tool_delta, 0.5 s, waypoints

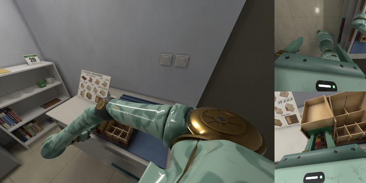R -274 491 373, 36 43 83, 92 0 -39, 32. L -410 201 -42, 0 100 0, 62 0 78, 110. Base. Head -51 33. Camera 615, 0 54 84, 100 0 0

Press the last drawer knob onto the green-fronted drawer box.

R512504446500500500500 L500500500500500500500 B500500500
